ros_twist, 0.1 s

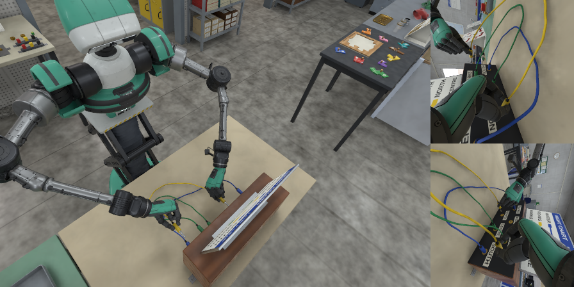R 588 -162 145, 64 0 -77, 0 100 0, 2, tips 15 35 125, 16 58 126, 6 45 63, -10 43 56, -22 41 51. L 604 67 56, 63 -1 -77, -1 100 -2, 3, tips 15 -33 124, 16 -57 126, 6 -45 64, -10 -42 58, -22 -42 52. Base. Camera 843 -329 991, -38 49 -78, 71 70 9

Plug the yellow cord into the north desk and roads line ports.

right_twist: {linear: {x: 0.000, y: 0.000, z: 0.000}, angular: {x: 0.00, y: 0.00, z: 0.00}}
right_gripper: {position: 0.000}
right_thumb: {thumb_x: 0.000, thumb_y: 0.000, thumb_z: 0.000}
right_index: {index_x: 0.000, index_y: 0.000, index_z: 0.000}
right_middle: {middle_x: 0.000, middle_y: 0.000, middle_z: 0.000}
right_ring: {ring_x: 0.000, ring_y: 0.000, ring_z: 0.000}
right_little: {little_x: 0.000, little_y: 0.000, little_z: 0.000}
left_twist: {linear: {x: 0.000, y: 0.000, z: 0.000}, angular: {x: 0.00, y: 0.00, z: 0.00}}
left_gripper: {position: 0.000}
left_thumb: {thumb_x: 0.000, thumb_y: 0.000, thumb_z: 0.000}
left_index: {index_x: 0.000, index_y: 0.000, index_z: 0.000}
left_middle: {middle_x: 0.000, middle_y: 0.000, middle_z: 0.000}
left_ring: {ring_x: 0.000, ring_y: 0.000, ring_z: 0.000}
left_little: {little_x: 0.000, little_y: 0.000, little_z: 0.000}
cmd_vel: {linear: {x: 0.000, y: 0.000}, angular: {z: 0.00}}
